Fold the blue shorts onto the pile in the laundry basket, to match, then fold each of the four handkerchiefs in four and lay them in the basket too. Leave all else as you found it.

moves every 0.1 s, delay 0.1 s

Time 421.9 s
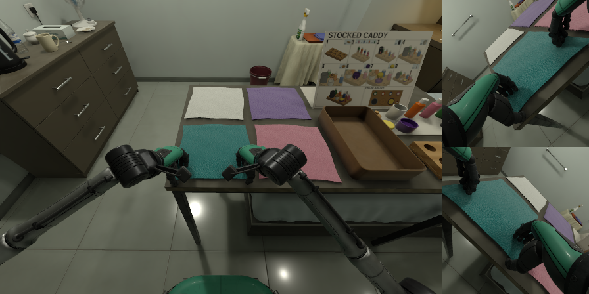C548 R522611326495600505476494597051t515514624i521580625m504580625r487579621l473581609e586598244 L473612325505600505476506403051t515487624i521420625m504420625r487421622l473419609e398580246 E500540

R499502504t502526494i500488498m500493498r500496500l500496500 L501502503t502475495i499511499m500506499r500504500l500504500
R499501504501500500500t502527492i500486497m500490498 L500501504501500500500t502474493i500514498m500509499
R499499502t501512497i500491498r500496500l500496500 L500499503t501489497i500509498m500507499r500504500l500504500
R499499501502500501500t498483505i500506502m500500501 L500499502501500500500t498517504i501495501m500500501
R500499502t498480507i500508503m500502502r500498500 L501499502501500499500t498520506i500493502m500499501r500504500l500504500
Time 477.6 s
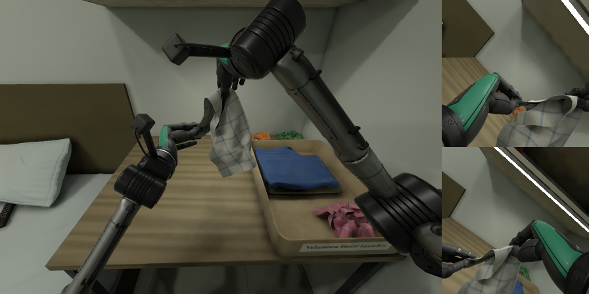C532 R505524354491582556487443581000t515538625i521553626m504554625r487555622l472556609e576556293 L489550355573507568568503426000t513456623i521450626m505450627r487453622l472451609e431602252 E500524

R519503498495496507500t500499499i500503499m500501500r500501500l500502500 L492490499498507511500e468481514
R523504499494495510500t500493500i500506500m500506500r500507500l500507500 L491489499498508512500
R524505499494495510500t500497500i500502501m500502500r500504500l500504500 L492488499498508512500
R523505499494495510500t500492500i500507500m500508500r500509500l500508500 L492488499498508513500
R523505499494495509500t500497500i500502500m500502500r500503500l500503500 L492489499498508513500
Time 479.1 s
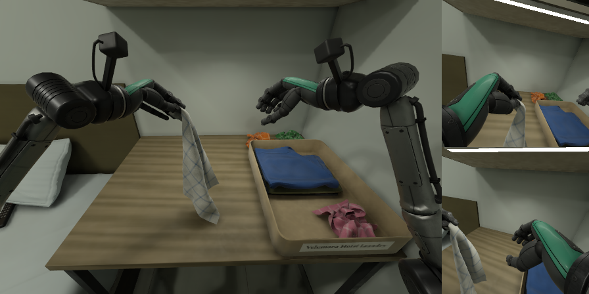C532 R530539351437573526498465594036t515521624i521572625m504572625r487573622l473575609e592579275 L479534352568560541528531409000t513455623i521450626m505449627r487453622l472451609e402570268 E500524

R505522497494500513500 L499487498503503512500t507467481
R505522497494500514500 L499488498503503512500
R505523498494501514500 L498488499503503513500
R505524498494501514500 L498488498503503513500
R505523497494501513500 L498487498503503512500
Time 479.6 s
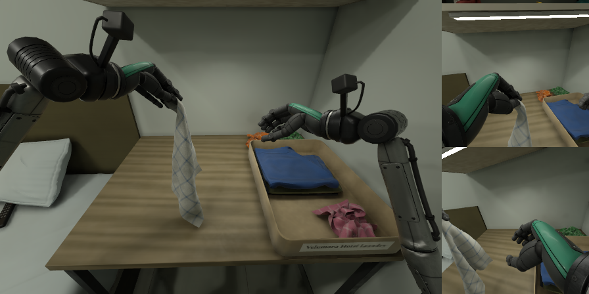C532 R532550350421558520507476597036t515521624i521572625m504572625r487573622l473575609e590591264 L477528352555572541514541410000t513454623i521450626m505449627r487453622l472451609e402563273 E500524

R505523497494500513500 L499487498503502512500
R505523498495500514500 L500487498503503512500
R505523498495501514500 L499488498503503512500
R504523497494501514500 L499488498503503512500
R504523497494501513500 L499488498503503512500
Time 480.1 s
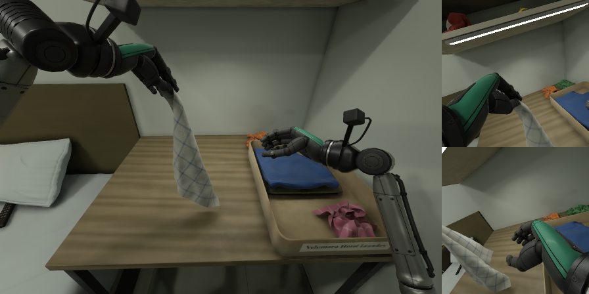C532 R535562348409538516512489599036t515521624i521572625m504572625r487573622l473575609e585600252 L476522351540581543500547412000t513454623i521450625m505449627r487453622l472451609e402555276 E500524

R504524497494500513500 L499488498503503513500
R505522498494500513500 L499489499503502512500
R503514499496500508500 L499493499502501507500e499489502
hold
R499500499500500500500 L499499500
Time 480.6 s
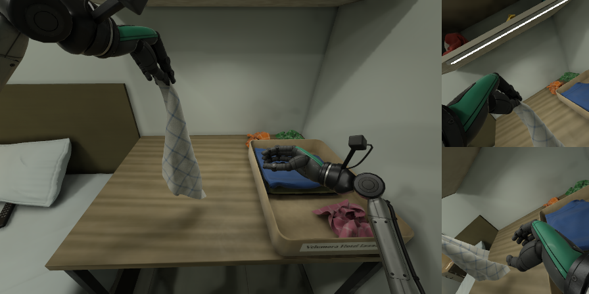C532 R536571347403521513514500599036t515521624i521572625m504572625r487573622l473575609e580605243 L475518350527585545488550414000t513454623i521450625m505448627r487453622l472451609e403548279 E500524

hold
hold
R501500500
hold
hold
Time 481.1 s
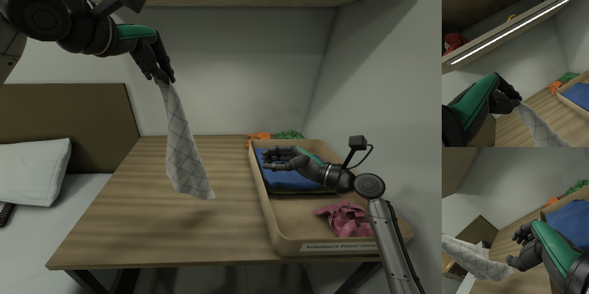C532 R536571347403521513514500599036t515521624i521572625m504572625r487573622l473575609e580605243 L475517350528585545488550414000t513454623i521450625m505448627r488453622l472451609e403547279 E500524

hold
hold
hold
hold
hold
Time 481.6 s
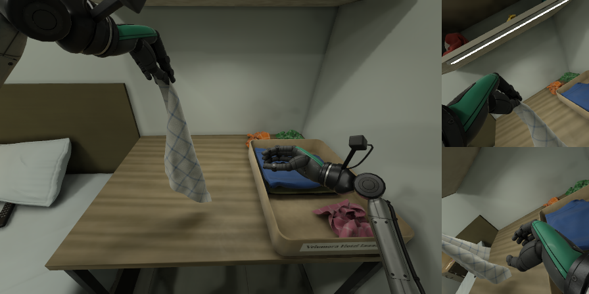C532 R536571347403521513514500599036t515521624i521572625m504572625r487573622l473575609e581605243 L475517350528585545488550414000t513454623i521450625m505448627r487453622l472451609e403548279 E500524

hold
hold
hold
hold
hold
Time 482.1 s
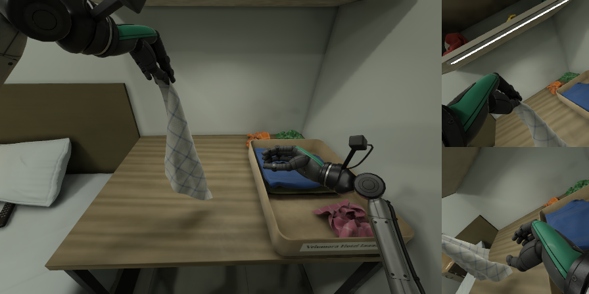C532 R536571347403521513514500599036t515521624i521572625m504572625r487573622l473575609e581605243 L475517350528585545488550414000t513454623i521450625m505448627r488453622l472451609e403548279 E500524

hold
hold
hold
hold
hold
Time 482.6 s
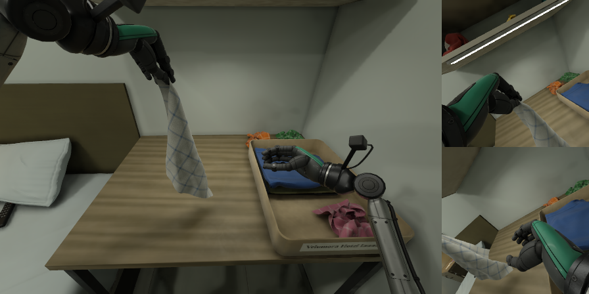C532 R536571347403521513514500599036t515521624i521572625m504572625r487573622l473575609e581605243 L475517350528585545488550414000t513454623i521450625m505448627r488453622l472451609e403548279 E500524

hold
hold
hold
hold
hold
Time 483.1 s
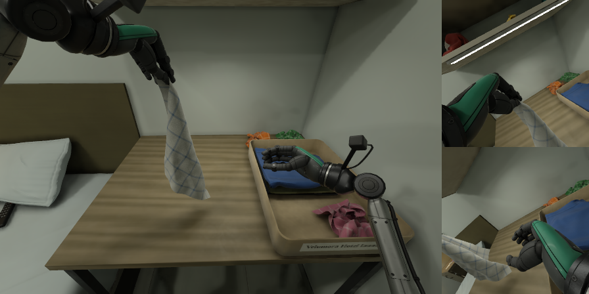C532 R536571347403521513514500599036t515521624i521572625m504572625r487573622l473575609e581605243 L475517350528585545488550414000t513454623i521450625m505448627r488453622l472451609e403548279 E500524

hold
hold
hold
hold
hold
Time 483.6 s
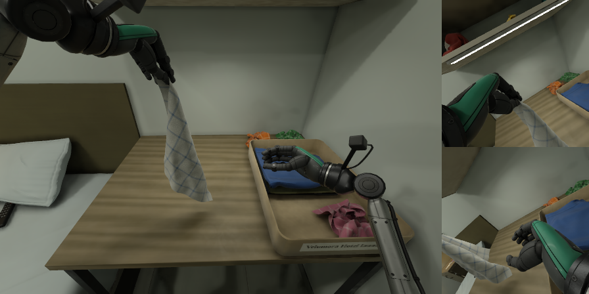C532 R536571347403521513514500599036t515521624i521572625m504572625r487573622l473575609e581605243 L475517350528585545488550414000t513454623i521450625m505448627r488453622l472451609e403548279 E500524

hold
hold
hold
hold
hold
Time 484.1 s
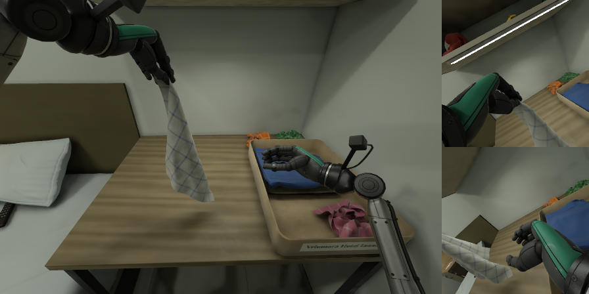C532 R536571347403521513514500599036t515521624i521572625m504572625r487573622l473575609e581605243 L475517350528585545488550414000t513454623i521450625m505448627r488453622l472451609e403548279 E500524

hold
hold
hold
hold
hold
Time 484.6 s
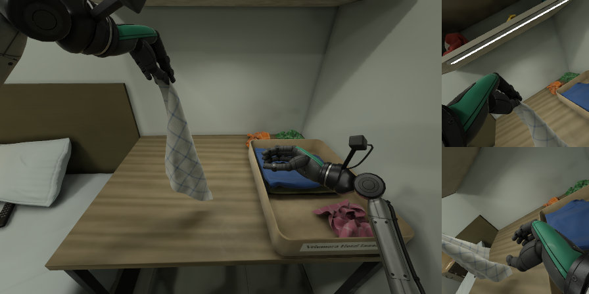C532 R536571347403521513514500599036t515521624i521572625m504572625r487573622l473575609e581605243 L475517350528585545488550414000t513454623i521450625m505448627r488453622l472451609e403548279 E500524

hold
hold
hold
hold
hold
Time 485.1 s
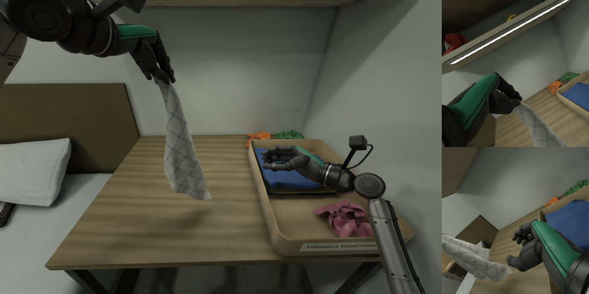C532 R536571347403521513514500599036t515521624i521572625m504572625r487573622l473575609e581605243 L475517350528585545488550414000t513454623i521450625m505448627r488453622l472451609e403548279 E500524

hold
hold
hold
hold
hold
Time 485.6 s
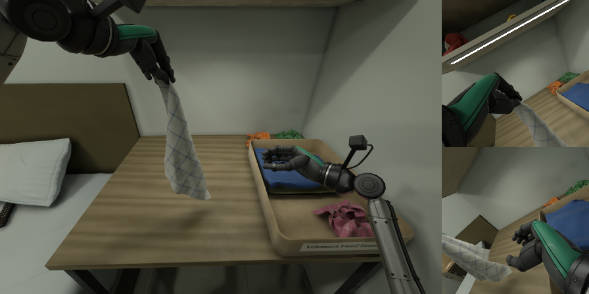C532 R536571347403521513514500599036t515521624i521572625m504572625r487573622l473575609e581605243 L475517350528585545488550414000t513454623i521450625m505448627r488453622l472451609e403548279 E500524

hold
hold
R497500500500500501500 L500499500500506501500
R495500500 L499499500500511500500
R494501500500500501500 L498499500500512500500
R494501500 L498499500500513500500
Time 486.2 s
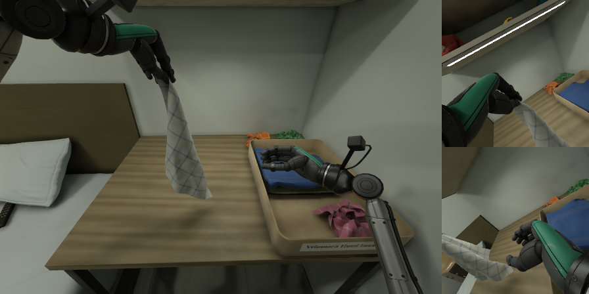C532 R535571347403520513514500599036t515521624i521572625m504572625r487573622l473575609e580605243 L475517350531585543481550415000t513454623i521450625m505448627r487453622l472451609e402548278 E500524

R494501500500500502500 L499498501500513500500
R494500499 L500499501500513500500
R494501499501500501500 L500499501500513500500
R494501500501500501500 L499499500500513500500
R494501500 L499499500500513500500
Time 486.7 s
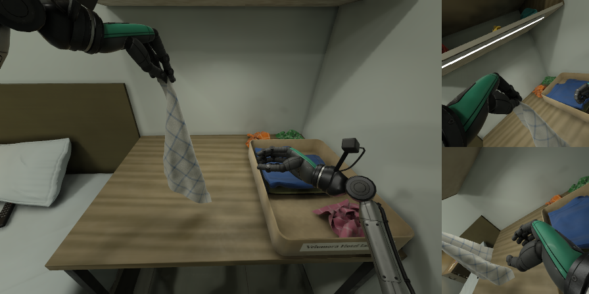C532 R532571347403518513514500599036t515521624i521572625m504572625r487573622l473575609e578606242 L475517350540585535462550422000t512454623i521451625m505448627r487453622l472451609e402550277 E500524

R494500500500500502500 L499499501500513500500
R494500500 L500499501500512499500
R494501500e502499498 L500498501500512499500
R494501500500500501500e507498497 L500499501500513500500
R495501499e507498497 L500499500500513500500
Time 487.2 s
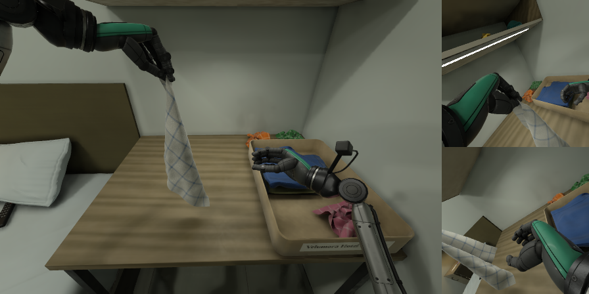C532 R529572347402516513514500599036t515521624i521572625m504572625r487573622l473575609e577606242 L475516350547585525446550433000t512454623i521451625m505448628r487453622l472451609e404551279 E500524

R495501499500500502500e503500498 L499499500500513500500
R494501500 L499498501500513500500
R494501500 L499499501500513500500m500517491
R494500500501500501500 L500499501500513500500
R494500500501500502500 L500499501500512500500
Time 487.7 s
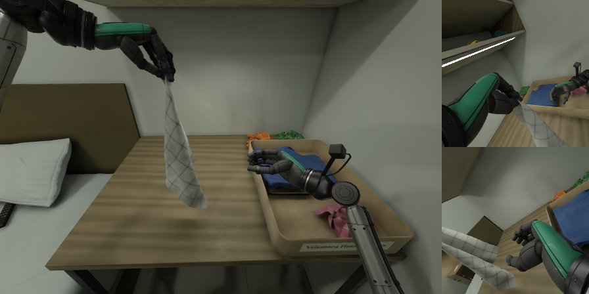C532 R526573347402514513514500599036t515521624i521572625m504572625r487573622l473575609e578606241 L475516350552585513431550448000t512454623i521452625m505447628r487453622l472451609e409550283 E500524

R494501500 L500498501500512500500
R494501499500500501500 L500499501500513500500
R494501499500500501500 L500499501500513500500
R494501500500500501500 L501499500500513500500
R495501500500500501500e503500499 L501498500500513500500
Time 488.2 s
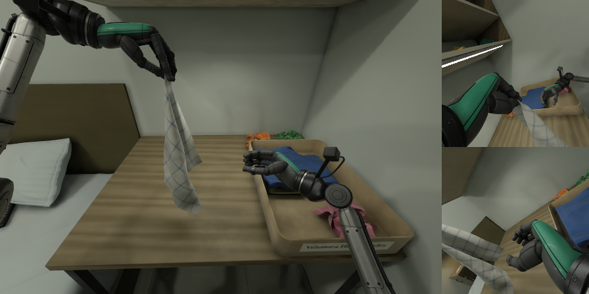C532 R523573347402511513513500599036t515521624i521572625m504572625r487573622l473575609e576607241 L475516351553585501421550465000t511454623i521452625m504447628r487453622l472451609e415546287 E500524

R495500500500500502500e508499499 L500499501500513500500
R495501500e508498499 L500499501500512500500
R497500500e504499499 L501499500500507501500
Re501500499
L500500499500500500500
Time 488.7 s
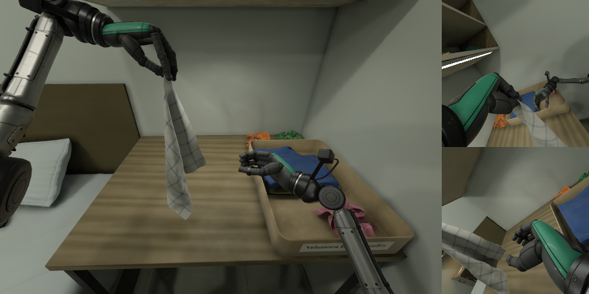C532 R520573347401509513514500599036t515521624i521572625m504572625r487573622l473575609e578606240 L475515350552585490415550482000t511454623i521452625m504447628r487453622l472451609e421540291 E500524

hold
hold
L500499500
hold
hold
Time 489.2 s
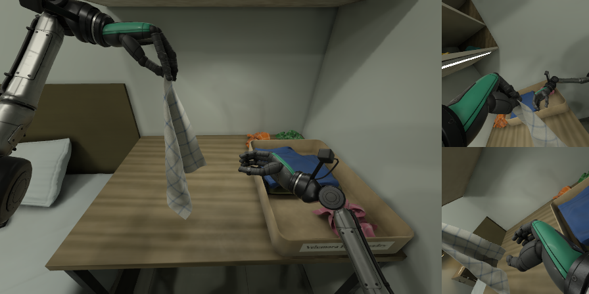C532 R520573347401509513513500599036t515521624i521572625m504572625r487573622l473575609e578606241 L475515350552585490415550482000t511454623i521452625m504447628r487453622l472451609e421541291 E500524

hold
hold
hold
hold
hold
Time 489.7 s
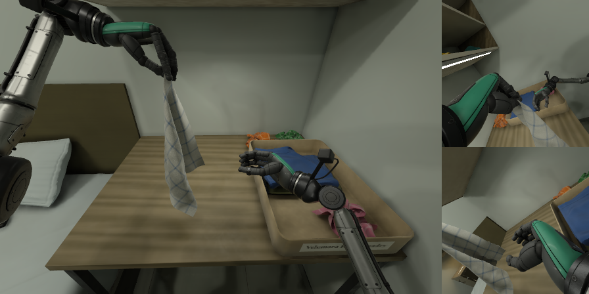C532 R520573347401509513513500599036t515521624i521572625m504572625r487573622l473575609e578606241 L475515350552585490415550482000t511454623i521452625m504447628r487453622l472451609e421540291 E500524

hold
hold
hold
R490502506500497498500
R480504513500493496500
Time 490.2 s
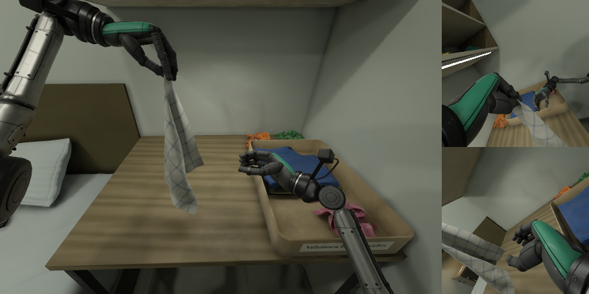C532 R520573348401509513513500599036t515521624i521572625m504572625r487573622l473575609e578606241 L475515350552585490415550482000t511454623i521452625m504447628r487453622l472451609e421540291 E500524

R475504516500491495500
R476504516500490494500t500501500r500499500
R476504516500491494500i500499500
R476505516500491494500i501500500l500499500
R476504516500491495500t501505500i500498500m500499500
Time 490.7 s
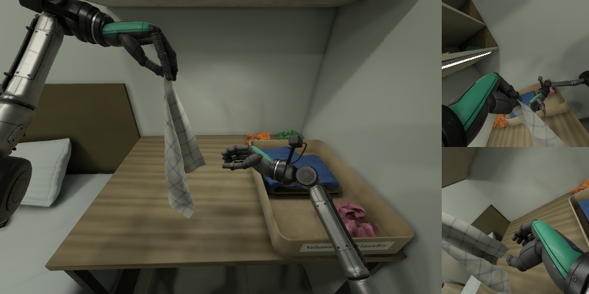C532 R507576355402519496496499600036t515522624i521572625m504572625r487572622l473575609e576602255 L475515350552585490415550482000t511454623i521452625m504447628r488453622l472451609e421540291 E500524

R476504515500492495500t500501500i500499500e496484528
R478504508500495497500e501488518
R481505501t500498500e501495507
R481505497e501498502
R481504497e502498503
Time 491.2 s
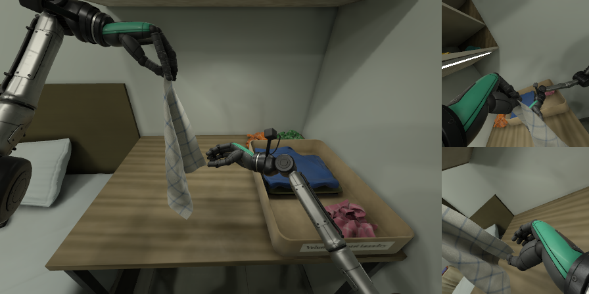C532 R495579359404524486486500599033t515523624i521571625m504571625r487572622l473574609e573596266 L475515350552585490415550482000t511454623i521452625m504447628r487453622l472451609e421540291 E500524

R481504497e499499503
R482505497
R488503498
hold
hold
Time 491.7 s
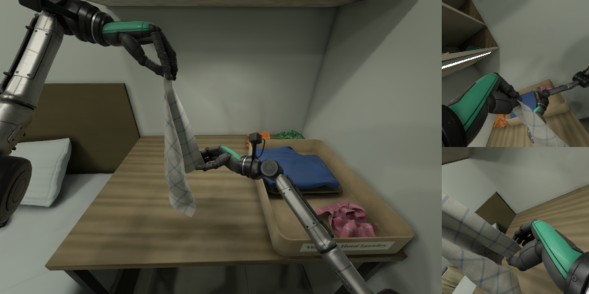C532 R486581358404524486486500599034t515523624i521571625m504571625r487572622l473574609e572595267 L475515350552585490415550482000t511454623i521452625m504447628r487453622l472451609e421540291 E500524

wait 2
Rr500496500l500496500
R499500500t501508499i500496500m500498500r500494500l500494500
Rt500502500i500498500r500497500l500499500
Rt500504500i500495500m500495500r500496500l500496500
Rt499502500i500496500m500495500
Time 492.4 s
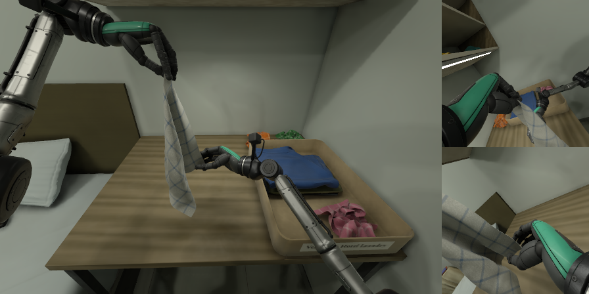C532 R486581358404524486486500599028t516527624i521568625m504570625r487567622l473570609e572596267 L475515350552585490415550482000t511454623i521452625m504447628r487453622l472451609e421540291 E500524

Rm500495500
Rt501511497i500494498m500498499
Rt500500501i500499500m500499500
Rt501505499i500497499m500498499
Rt501512496i500493498m500496499
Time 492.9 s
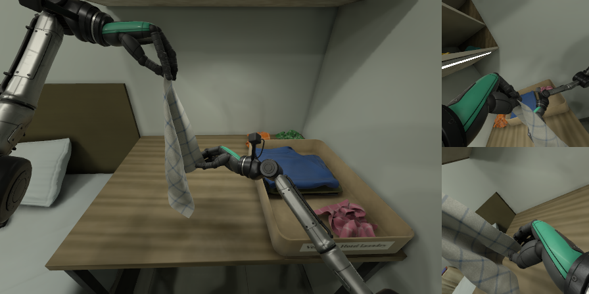C532 R486581358404524486486500599015t516533623i521562624m504565625r487565622l473567609e572596267 L475515350552585490415550482000t511454623i521452625m504447628r487453622l472451609e421540291 E500524

Rt500502500i500499500m501500500
Rt499497502i500502501m500500501r500496500l500497500
R499500499t499493503m500502501l500496500
Rt501506498i500497499m500497499r500494500l500494500
Rt500503500i500497500m500496500
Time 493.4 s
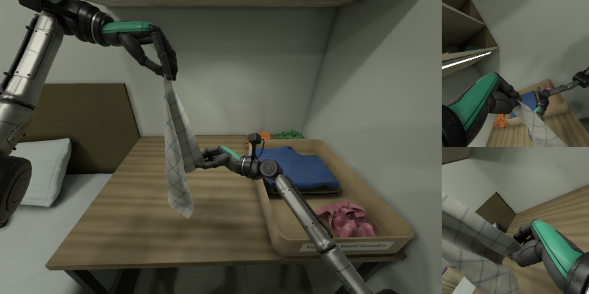C532 R486581358404524486486500599014t515533624i521562625m504563625r487562622l473565609e572596267 L475515350552585490415550482000t511454623i521452625m504447628r487453622l472451609e421540291 E500524

R499499500t500503501i500498501r500494500l500494500
Rt499499502i500499501m500497501r500494500l500494500
Rt500502501i500497501m500496501r500494500l500494500
Rt500505500i500495500m500496500r500495499l500495500
Rt500505500i500495500m500495500
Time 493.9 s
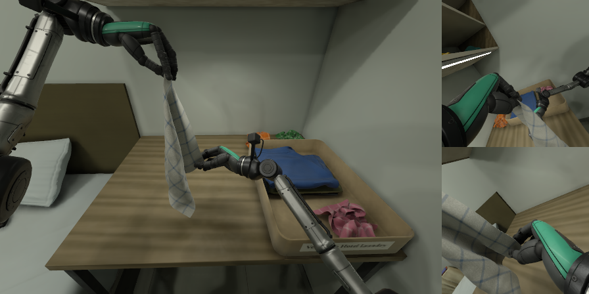C532 R486581358404524486486500599006t515537625i521558625m504558625r487554622l472556609e572596267 L475515350552585490415550482000t511454623i521452625m504447628r487453622l472451609e421540291 E500524

Rt500505500i500494500m500494500
Rt500506500i500494500r500496500l500496500
Ri500493499m500494500
Rt500507499
Rt501521493i498486495m500493497
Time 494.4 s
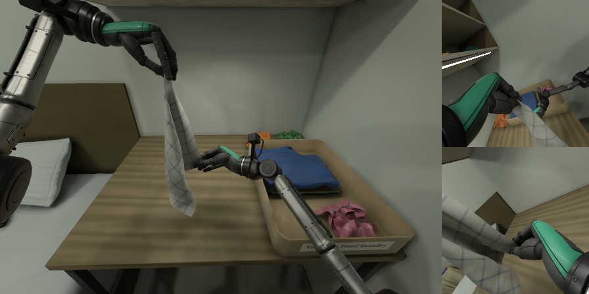C532 R486581358404524486486500599000t515541626i522554627m504552626r487548622l472550610e572596267 L475515350552585490415550482000t511454623i521452625m504447628r487453622l472451609e421540291 E500524

Rt504535484i497479490m501490494
Rt505543477i497474487m501487493
hold
hold
hold
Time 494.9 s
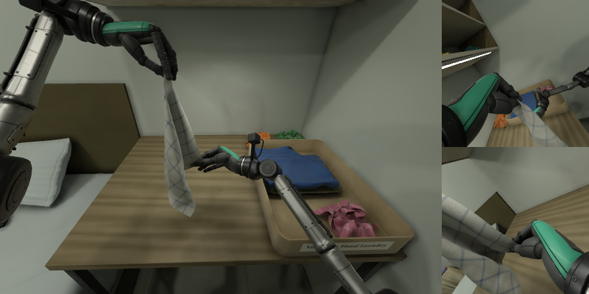C532 R486581358404524486486500599000t516545625i522552626m506550626r487547621l472549610e572596267 L475515350552585490415550482000t511454623i521452625m504447628r487453622l472451609e421540291 E500524

hold
hold
hold
hold
hold
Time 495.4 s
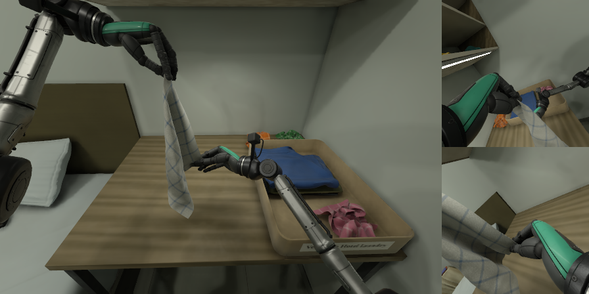C532 R486581358404524486486500599000t516545625i522552626m507550627r487547621l472549610e572596267 L475515350552585490415550482000t511454623i521452625m504447628r487453622l472451609e421540291 E500524

hold
hold
hold
hold
hold
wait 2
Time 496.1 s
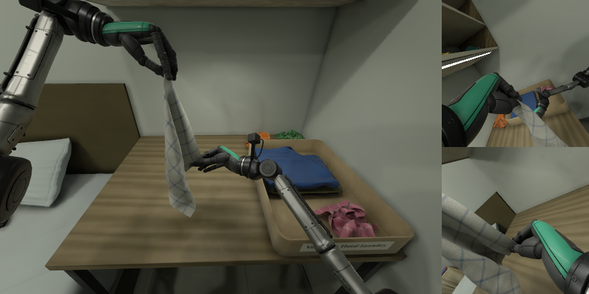C532 R486581358404524486486500599000t516545625i522552626m507550627r487547621l472549610e572596267 L475515350552585490415550482000t511454623i521452625m504447628r487453622l472451609e421540291 E500524

hold
hold
hold
hold
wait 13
R506494499502500495500 L491503500500498500500
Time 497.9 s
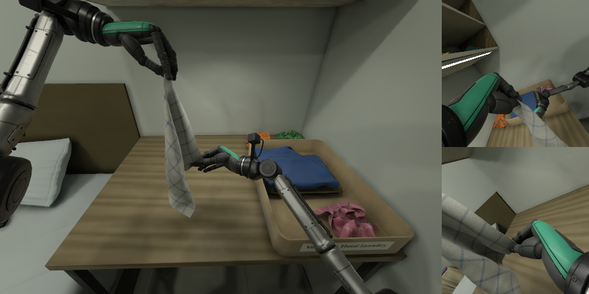C532 R486581358404524486486500599000t516545625i522552626m507550627r487547621l472549610e572596267 L475515350552585490415550482000t511454623i521452625m504447628r487453622l472451609e421540291 E500524

R511488498504500491500 L483506500499496499500
R513485498506500489500 L479508500499495499500
R512486498506500489500 L479508500500495499500
R512485498505499489500 L479508500500495499500
R512486498505499489500 L480508500499495499500
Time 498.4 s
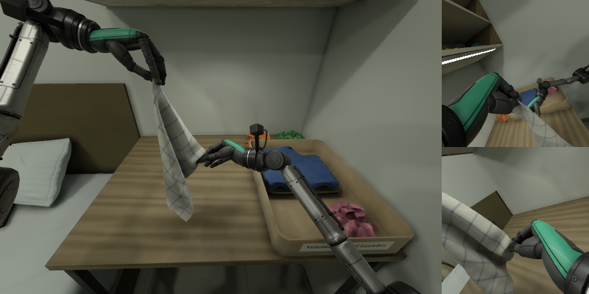C532 R491576357408538489486495599000t516545625i522552626m507550627r487547621l472549610e577592269 L467518351554584493417551476000t511454623i521452625m504447628r487453622l472451609e416544288 E500524

R513485498505500490500 L480508500499495499500
R513486498505500490500 L480508500499495499500
R512486498506499489500 L480508499499495499500
R511485498506499489500 L480508499500495499500
R509481498505500489500 L482513500500495498500e486510487
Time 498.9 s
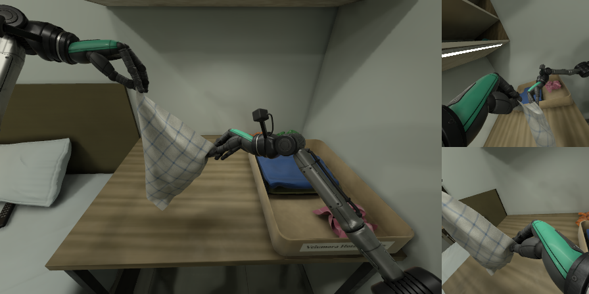C532 R498570356418556493484488598000t516545625i522553626m507550627r487547621l472549610e583587273 L457523351556583497421552467000t511454623i521452625m504447628r487453622l472451609e410549284 E500524

R505477497505501489500 L485516500500495498500
R503476497506502488500 L486518499500494499500
R502476496506502488500 L486519499501494499500
R503475497505501488500 L486519500501494499500
R503476497505501488500 L485518500500494498500
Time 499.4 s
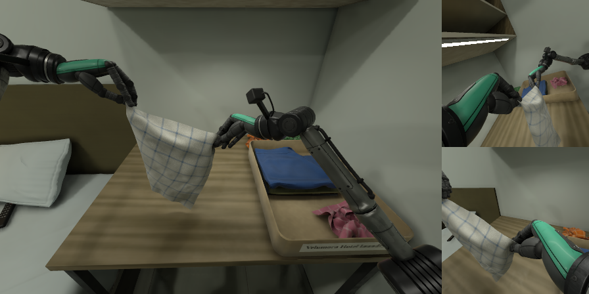C532 R501560356431572502483481597000t516546625i522553626m507550627r487547621l472549610e586579279 L448531351558581504426554460000t511454623i521452625m504448628r487453622l472451609e403556276 E500524

R503476497505501488500 L485518500500494498500
R503476497506501488500 L486519500500495499500
R502475496506501488500 L486519500500494499500
R503477497505502489500 L487517500500494499500
R502486498503501493500 L491510499
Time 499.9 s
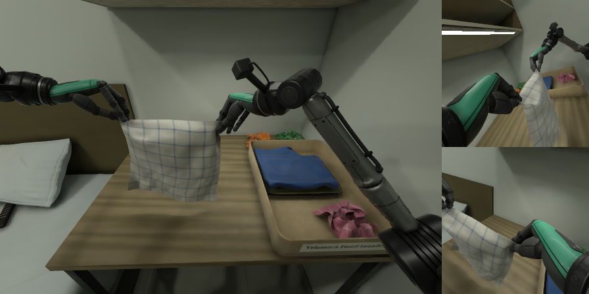C532 R503548354448585511480475595000t516546625i522553626m507550627r487547621l472549610e586568285 L441541352560580510433556452000t512454623i521451625m504448628r487451622l472451609e398563269 E500524

hold
hold
hold
R502499500
L498499500
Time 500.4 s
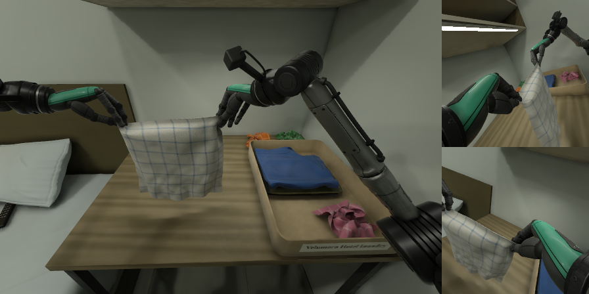C532 R504545354454588514479474594000t516546625i522553627m507551627r487547621l472549610e585565287 L439544352560579512434557451000t512454623i521451625m504447629r487451622l472451609e397565266 E500524

hold
hold
hold
hold
hold
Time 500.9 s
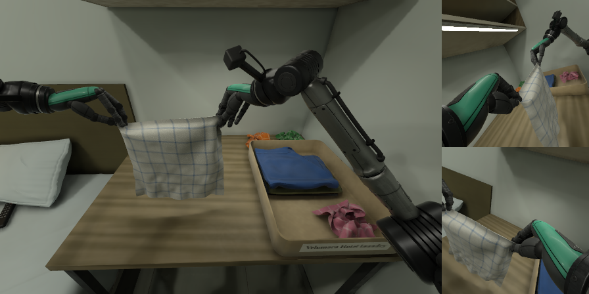C532 R504544354454588514479474594000t516546625i522553627m507551627r487547621l472549610e585565287 L439544352560579512434557451000t512454623i521451625m504447629r487451622l472451609e397565266 E500524

hold
hold
hold
hold
hold
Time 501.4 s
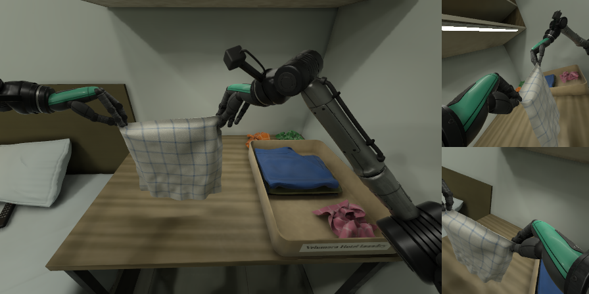C532 R504544354454588514479474594000t516546625i522553627m507551627r487547621l472549610e585565287 L439544352560579512434557451000t512454623i521451625m504447629r487451622l472451609e397565267 E500524

hold
hold
hold
hold
hold
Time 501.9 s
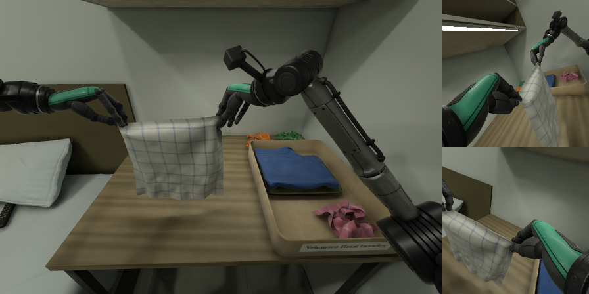C532 R504544354454588514479474594000t516546625i522553627m507551627r487547621l472549610e585565287 L439544352560579512434557451000t512454623i521451625m504447629r487451622l472451609e397565266 E500524

hold
hold
hold
hold
hold
